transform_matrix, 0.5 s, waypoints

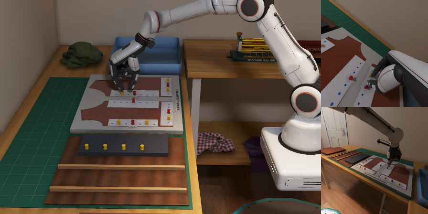R 703 -313 56, -6 0 -100, 100 0 -6, 4, tips 21 47 176, 23 84 177, 9 62 106, -14 57 94, -30 55 84. Base. Camera 562 1293 785, 0 -89 -46, -100 0 1
matrix: 0.001 0.998 -0.060 0.703 1.000 0.000 0.002 -0.313 0.002 -0.060 -0.998 0.056; gripper: 0.004; thumb: 0.021 0.047 0.176; index: 0.023 0.084 0.177; middle: 0.009 0.062 0.106; ring: -0.014 0.057 0.094; little: -0.030 0.055 0.084
base: 0.000 0.000 0.000

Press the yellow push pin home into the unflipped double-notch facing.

matrix: -0.001 0.998 -0.068 0.698 1.000 0.002 0.001 -0.297 0.001 -0.068 -0.998 0.060; gripper: 0.007; thumb: 0.021 0.048 0.176; index: 0.021 0.090 0.179; ring: -0.014 0.057 0.093
